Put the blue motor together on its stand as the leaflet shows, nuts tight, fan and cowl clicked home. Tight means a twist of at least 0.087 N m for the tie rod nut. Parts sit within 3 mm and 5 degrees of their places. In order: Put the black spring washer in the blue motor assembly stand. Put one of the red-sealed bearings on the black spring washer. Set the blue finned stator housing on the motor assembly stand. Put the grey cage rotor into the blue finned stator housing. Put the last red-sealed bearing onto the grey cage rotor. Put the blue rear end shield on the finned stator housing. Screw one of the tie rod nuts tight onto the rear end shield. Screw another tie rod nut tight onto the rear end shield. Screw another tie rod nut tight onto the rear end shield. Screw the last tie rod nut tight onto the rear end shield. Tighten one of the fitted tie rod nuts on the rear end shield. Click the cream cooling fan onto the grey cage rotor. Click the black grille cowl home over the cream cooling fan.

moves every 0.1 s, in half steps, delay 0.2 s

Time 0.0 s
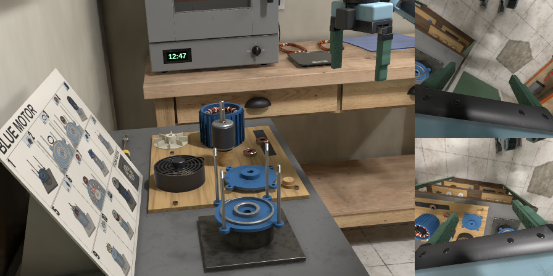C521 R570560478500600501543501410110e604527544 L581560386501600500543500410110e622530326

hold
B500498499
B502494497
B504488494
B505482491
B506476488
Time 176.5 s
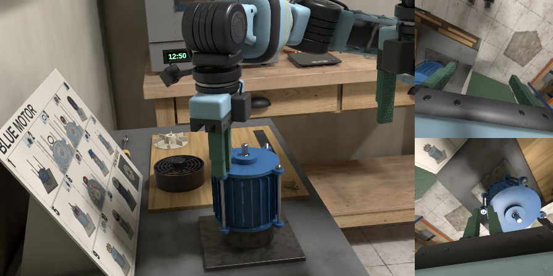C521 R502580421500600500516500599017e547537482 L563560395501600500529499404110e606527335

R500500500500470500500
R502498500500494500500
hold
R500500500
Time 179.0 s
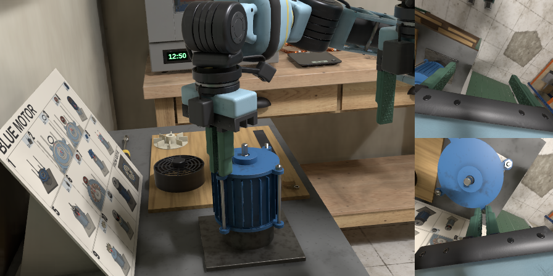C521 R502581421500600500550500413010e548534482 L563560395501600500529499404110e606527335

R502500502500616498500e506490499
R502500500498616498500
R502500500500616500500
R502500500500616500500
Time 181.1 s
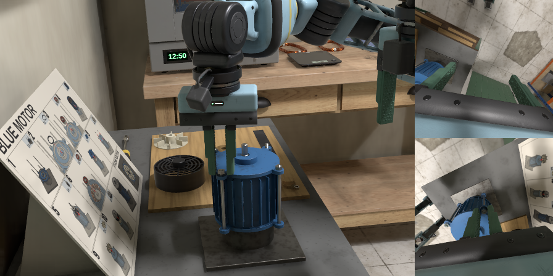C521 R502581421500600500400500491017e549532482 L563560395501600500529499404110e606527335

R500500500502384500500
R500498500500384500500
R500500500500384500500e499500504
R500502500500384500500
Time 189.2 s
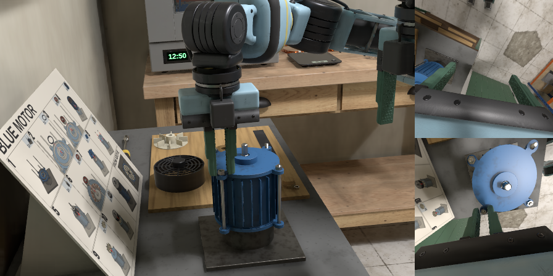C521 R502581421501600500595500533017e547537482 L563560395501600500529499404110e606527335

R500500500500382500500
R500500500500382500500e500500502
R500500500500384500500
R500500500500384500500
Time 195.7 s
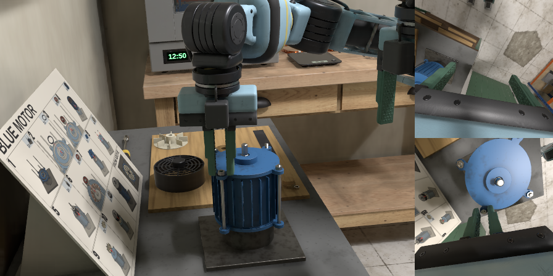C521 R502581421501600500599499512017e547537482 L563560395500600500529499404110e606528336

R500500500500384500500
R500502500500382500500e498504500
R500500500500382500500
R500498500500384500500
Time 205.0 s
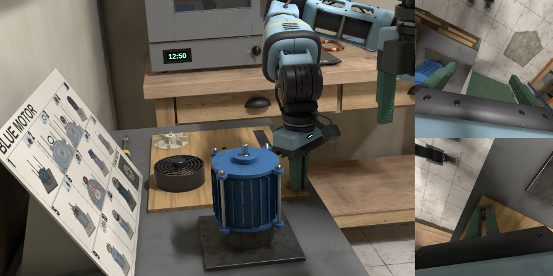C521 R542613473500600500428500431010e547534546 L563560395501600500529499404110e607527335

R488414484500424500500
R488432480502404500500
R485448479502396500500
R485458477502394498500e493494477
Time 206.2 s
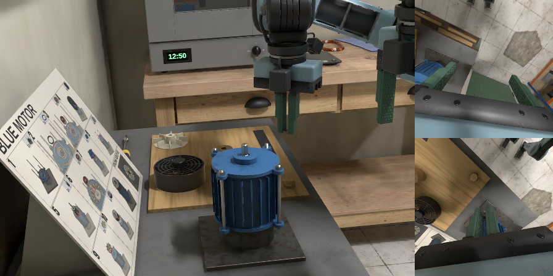C521 R533580461501600501594500465010e545529536 L563560395501600500529499404110e606527335

R485482477500392500500
R485484477500394500500e490512473
R485488479500394500500e493508475
R485488479500394500500e493508475
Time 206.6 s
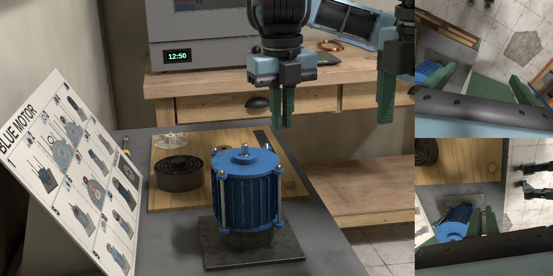C521 R530576456500600500590500544010e543531530 L563560395501600500529499404110e606527335

R485490479500394500500e492510473
R485492479500392500500e494506473
R485496479500392500500
R485496479500394500500
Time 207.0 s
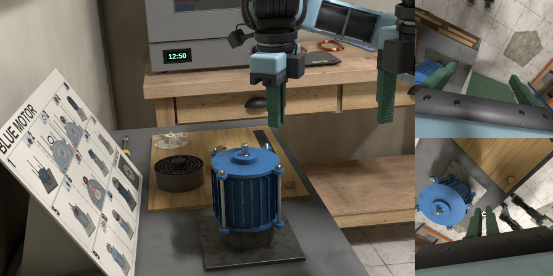C521 R527574452500600500532500595010e541533524 L563560395501600500529499404110e606527335

R483500479500394500500
R485506479500396500500e495514475
R488516482498414500500e497510484
R491522486498436500500
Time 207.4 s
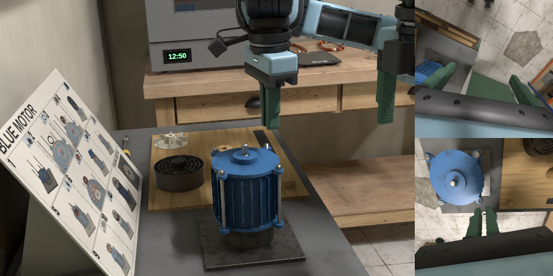C521 R523573447501600500454500589010e540537518 L563560395501600500529499404110e607527335

R494516493500464500500
hold
hold
R500510500
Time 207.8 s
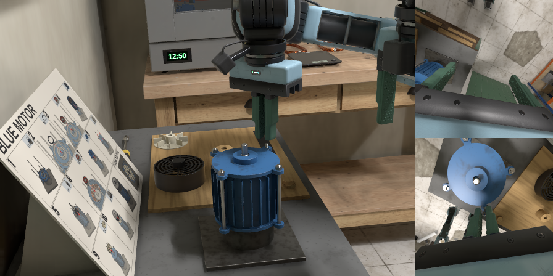C521 R522576444501600500423501564010e539539517 L563560395501600500529499404110e606527335

R498518500
R498520500500500500500
R500518500
hold
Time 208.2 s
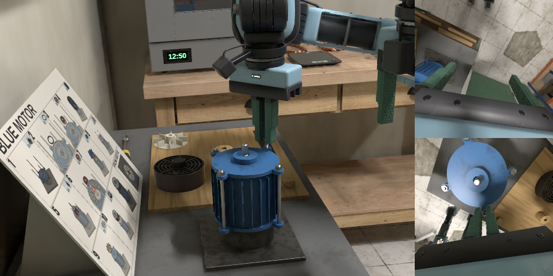C521 R521579444501600500423500564010e539540517 L563560395501600500529499404110e606527335

hold
hold
R498502500498546500500
R497502503498592500500e501492504
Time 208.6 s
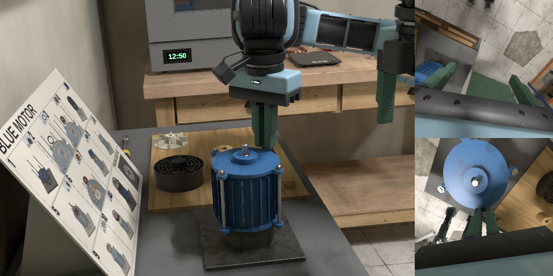C521 R521580445500600500423500564010e539541517 L563560395501600500529499404110e606527335

R497500505500610500500
R499500504500612500500e503486505
R499500506500612500500
R499500506500610500500e504488509
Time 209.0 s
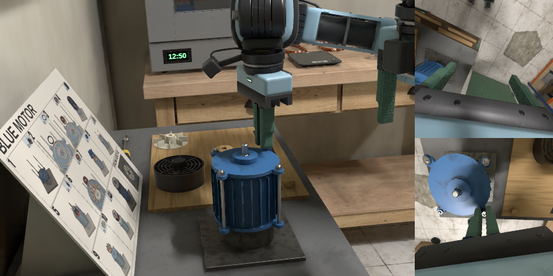C521 R521580445500600500488500599010e539539518 L563560395501600500529499404110e607527335

R501500506500610500500
R501500506500612500500e504488507
R503500505500612500500
R503500505500610500500e506482507
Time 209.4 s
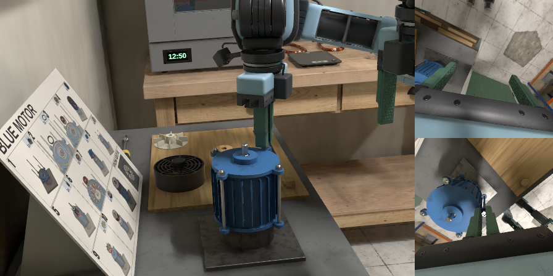C521 R521580446500600499565500576010e540536520 L563560395500600500529499404110e606527335

R505500503500610500500
R505500503500612500500
R505500503500612500500e504484501
R504500501500612498500
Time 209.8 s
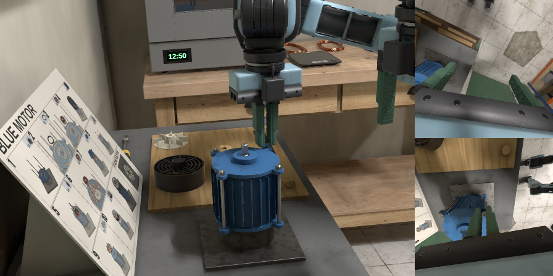C521 R522580447500600499600500503010e541534521 L563560395501600500529499404110e606527335

R504500499500610498500e505482497
R504500499500610500500
R504500499500612500500e508478498
R503500497500612498500
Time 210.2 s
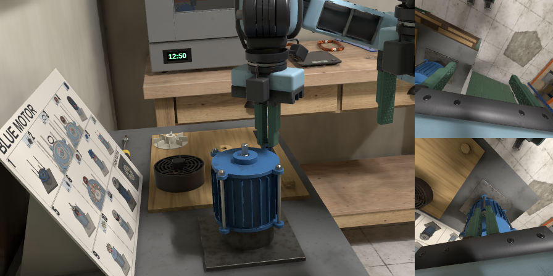C521 R523580446500600499570499428010e542530521 L563560395501600500529499404110e606527335

R503500497500610498500
R501500496500610500500e506482491
R499500496502612500500
R499500496500612500500e510474490
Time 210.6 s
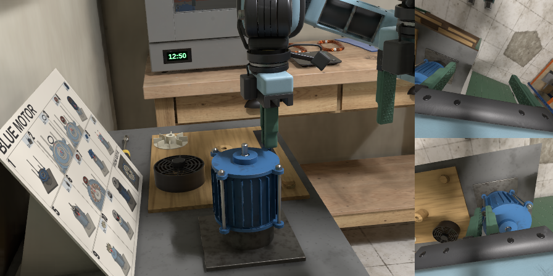C521 R523581445500600499494499400010e543526520 L563560395501600500529499404110e606527335

R497500497500610500500
R497500497500610500500
R496498499500612500500e510478492
R496496499498604500500
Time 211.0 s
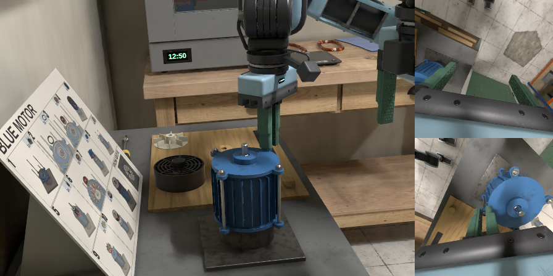C521 R523581445500600500422500437010e545522518 L563560395501600500529499404110e606527335

R498496498498564500500
R498496500500524500500
hold
hold
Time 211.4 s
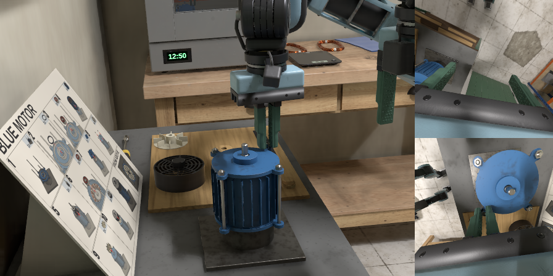C521 R523581444501600500402501482010e546519517 L563560395501600500529499404110e606527335

R500500500500500500500
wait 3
R500500500500500500507
hold
R500500500500496500500
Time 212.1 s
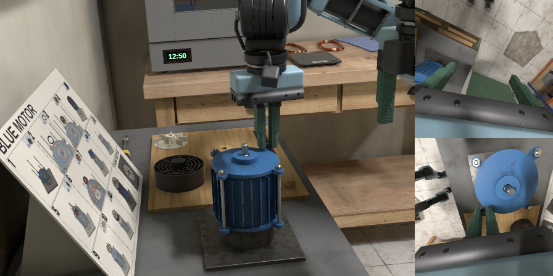C521 R523581444501600500401501483012e546519517 L563560395501600500529499404110e606527335

R502498502500460502500
R503496503500414502500
R501498504500390500500e491518508
R501502504502384500500
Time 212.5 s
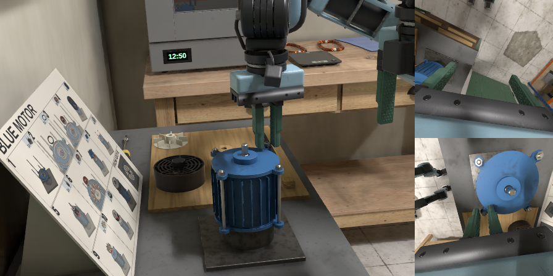C521 R523580444500600500407500463017e546521518 L563560395501600500529499404110e606527335

R501500504500382500500
R501502504500384500500e491520508
R499500504502384500500
R498500502502384500500
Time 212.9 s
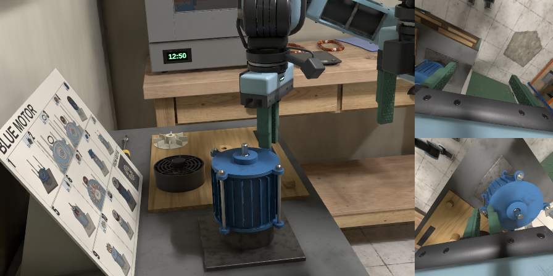C521 R523580445500600499468499405017e544525520 L563560395501600500529499404110e606527335

R498502500500384500500e492522502
R498502500500384500500
R500500500502382500500e495514497
R498500498502384500500
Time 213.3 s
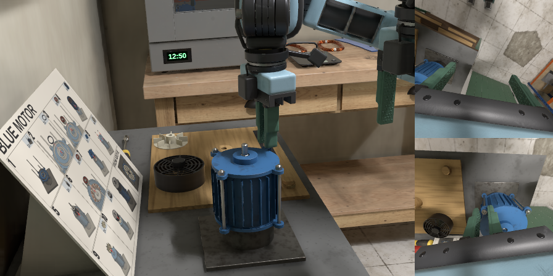C521 R522580446500600499552499415017e542530520 L563560395501600500529499404110e606528335

R500500498500384500500e495512495
R500502500500384500500
R500500500500384500500
R500502500500382500500e496514499
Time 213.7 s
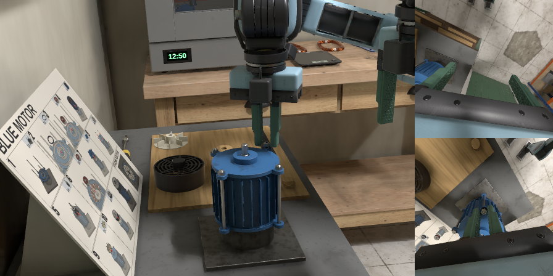C521 R522580446500600500599500485017e541533520 L563560395500600500529499404110e606527335

R500500500500382500500
R500500500500384500500
R500502500500384500500e498510500
R500500500500384500500
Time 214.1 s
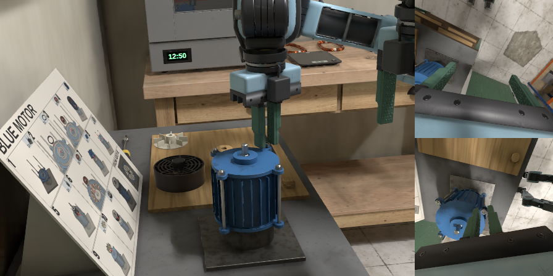C521 R522580446501600500575500567017e540537519 L563560395501600500529499404110e606527335

R500500500500384502500
R500500498500384502500e498510498
R500500500500384500500
R500500500500386500500
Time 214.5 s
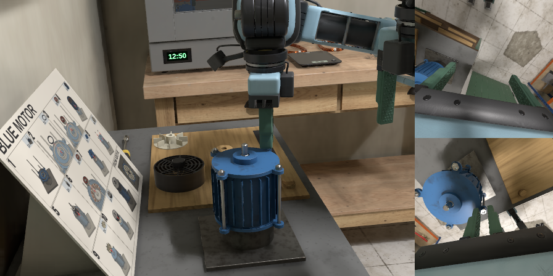C521 R522580446500600500497500600017e539539519 L563560395500600500529499404110e606527335

R500502500500422500500
R500500500500468500500
hold
hold
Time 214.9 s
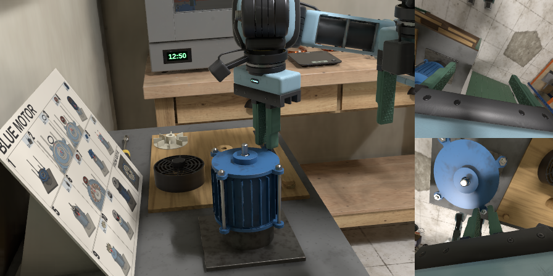C521 R522580446500600500436501577017e539542519 L563560395501600500529499404110e606527335

R500500500500502500491
hold
hold
hold
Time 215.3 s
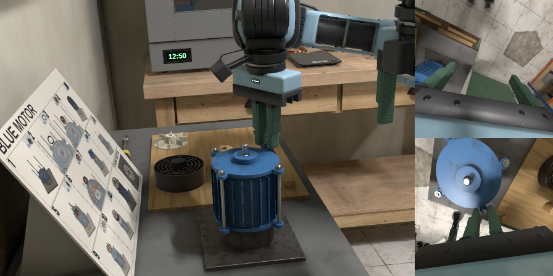C521 R522580446500600500435501576010e539542519 L563560395501600500529499404110e606527335

R500500500500502500500
R500500500500538500497e502488500
R500500500500586500500
R500500500500610500500
R500500500500616500500e502488502
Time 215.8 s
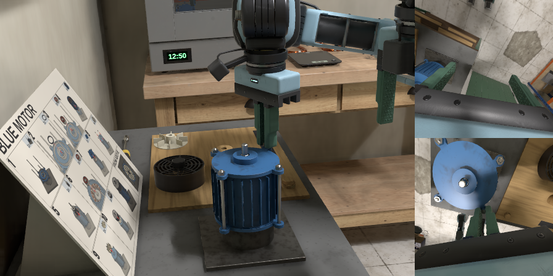C521 R522580446500600499462501592010e539540519 L563560395500600500529499404110e607527335

R500500500500616500500
R500500500500616500500e505484503
R500500500500618500500
R500500502500618500500e505484503
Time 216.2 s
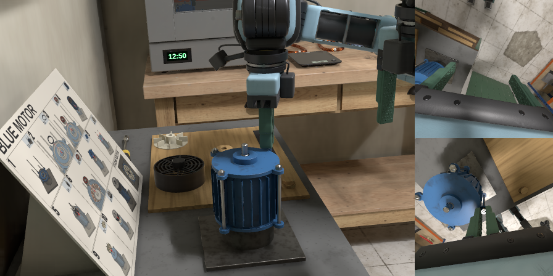C521 R522580445500600499545500589010e540537519 L563560395501600500529499404110e607527335

R500500502500616500500
R500500502500616500500
R500500502500616500500e504486499
R500500502500616498500
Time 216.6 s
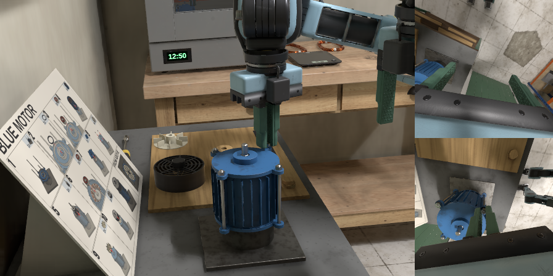C521 R522580445500600500598500522010e540535519 L563560395500600500529499404110e606527335

R500500502500616498500e506480501
R500500502500616500500
R500500502500616500500
R500500502500616500500e506482499
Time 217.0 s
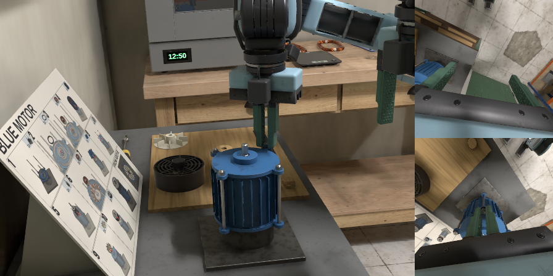C521 R522581445500600499580500440010e542531520 L563560395500600500529499404110e606527335

R500500502500616500500
R500500502500616500500e508478498
R500500502500618498500
R500500502500618500500
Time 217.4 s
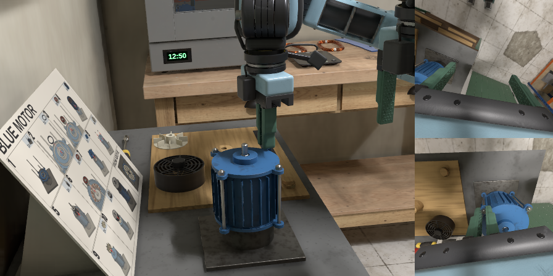C521 R522581445500600499505499400010e543527519 L563560395501600500529499404110e606527335

R500500502500616500500e509478496
R500500502500616500500
R500500502500616500500
R500500500500612500500e511476494
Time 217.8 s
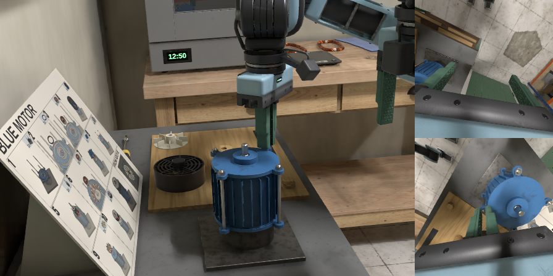C521 R522581446500600500427500432010e545523519 L563560395501600500529499404110e606528335

R500500500500578500500
R500500500500532500500
hold
hold
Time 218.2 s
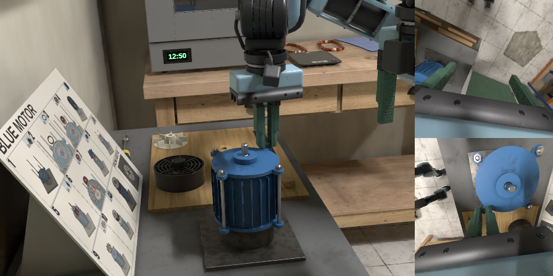C521 R522581446501600500402500482010e546520518 L563560395500600500529499404110e606527335

R500500500500500500507
hold
hold
hold
R500500500500480500500
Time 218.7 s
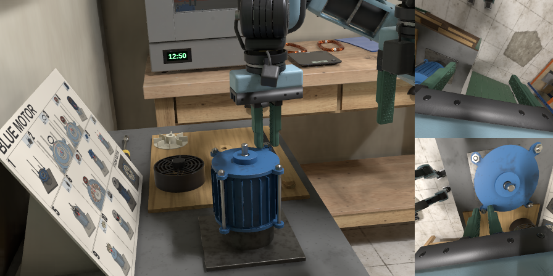C521 R522581446501600500402501482017e546520518 L563560395501600500529499404110e606527335

R500500500500436500500
R500500500500400500500e491518504
R500500500500386500500
R500500500500384500500e493518504
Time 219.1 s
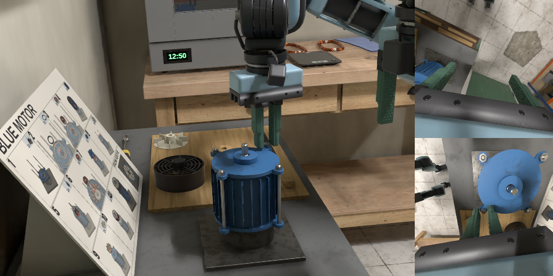C521 R522581446501600500412500453017e545522519 L563560395501600500529499404110e606527335

R500502502502384500500
R500500500500384500500
R500500500500384500500e492520502
R500500500500384500500
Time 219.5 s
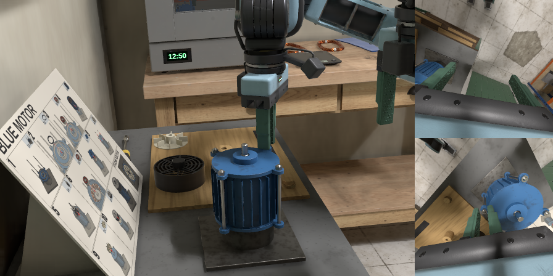C521 R522581446501600500479500402017e543527519 L563560395501600500529499404110e606527335

R500500500500384500500e494516499
R500502500502384500500
R500500500502382502500e496514499
R502500498500382500500
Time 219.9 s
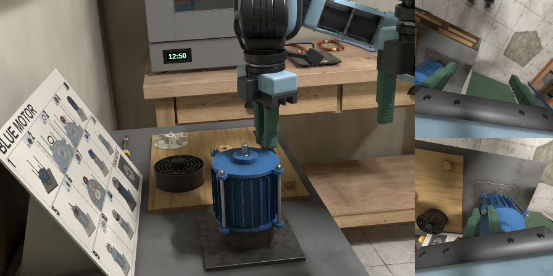C521 R522581446501600499561499421017e542531520 L563560395500600500529499404110e606527335

R500500500500384500500e496514501
R500500500500384500500
R500500500500384500500e496514501
R500500500500384500500
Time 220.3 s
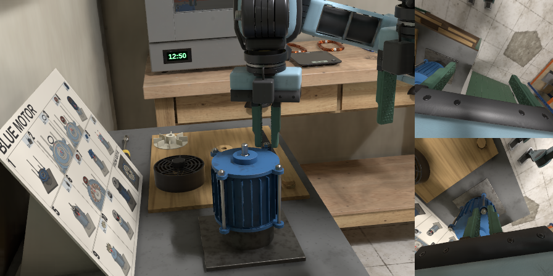C521 R522581446500600500600500496017e541534519 L563560395501600500529499404110e606528335

R500500500500384500500e498508500
R500502500500384500500
R500500500500384502500
R500500500500384502500e498510500
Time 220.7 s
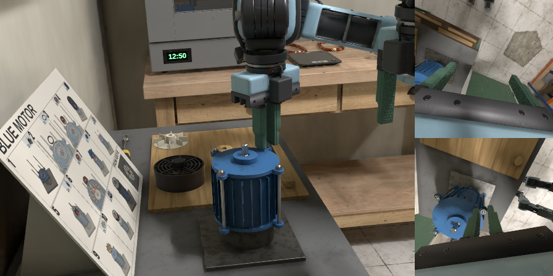C521 R522581446501600499567500574017e540537519 L563560395501600500529499404110e606527335

R500500500500382500500
R500498500500382500500
R500500500500384500500e498510498
R500502500500402500500
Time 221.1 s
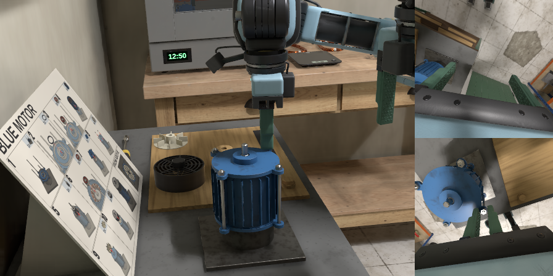C521 R522581446500600499486501599017e539540519 L563560395501600500529499404110e606528336

R500502500500446500500
hold
hold
R500498500500500500491
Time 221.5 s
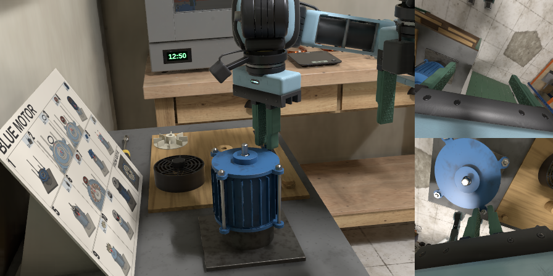C521 R522581446501600499435501576017e539541519 L563560395501600500529499404110e606528335

hold
R500500500
hold
R500500500500504500497
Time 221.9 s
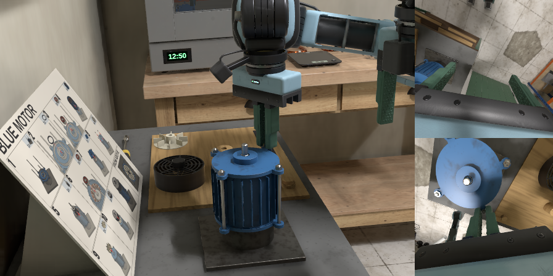C521 R522581446501600499435501576010e539541519 L563560395501600500529499404110e606528335

R500500500500540500500
R500500500500586500500e502488500
R500500500500610500500
R500500500500616500500
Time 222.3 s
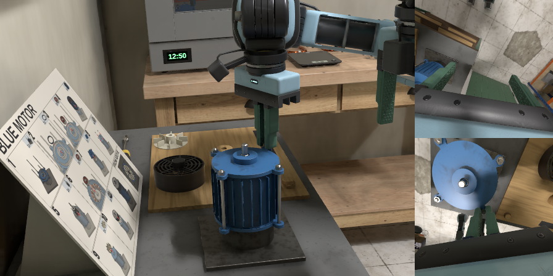C521 R522581446501600499462501592010e539540519 L563560395501600500529499404110e606527335

R500500500500616500500e504484501
R500500500500616500500
R500500500502616500500
R500500502500616500500e502488502
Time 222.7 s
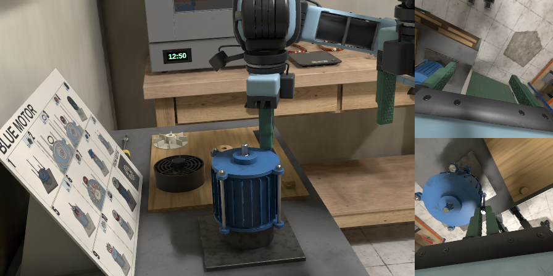C521 R522581445500600499545501589010e540538519 L563560395501600500529499404110e606528336

R500500502500616500500
R500500502500616500500e504482501
R500500502500618500500
R500500502500618500500e504486501
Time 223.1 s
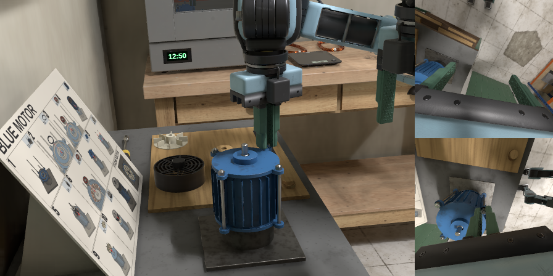C521 R522581445500600500597500523010e540535519 L563560395501600500529499404110e606527335

R500500502500616498500
R500500502500616498500e506480499
R500500502500616500500
R500500502500616500500
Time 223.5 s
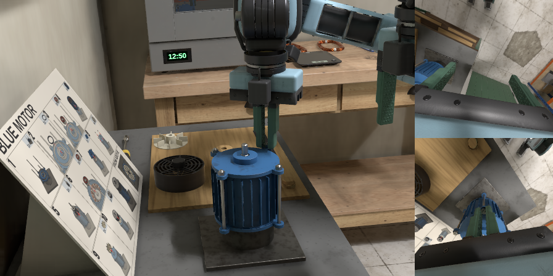C521 R522581445500600499580499440010e541532520 L563560395501600500529499404110e606527335

R500500502500616500500e506484499
R500500502500616500500
R500500502500616500500e510474498
R500500502500616500500
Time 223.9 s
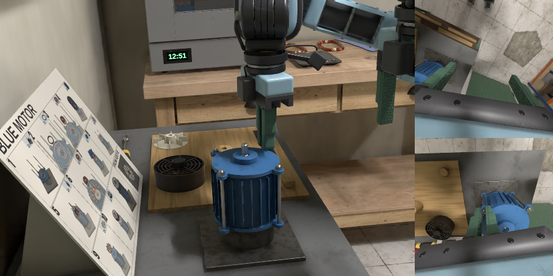C521 R522581445500600500505500400010e543528519 L563560395501600500529499404110e606528335

R500500502500616500500
R500500502500616500500e509478496
R500498500500618500500
R500498500500614500500
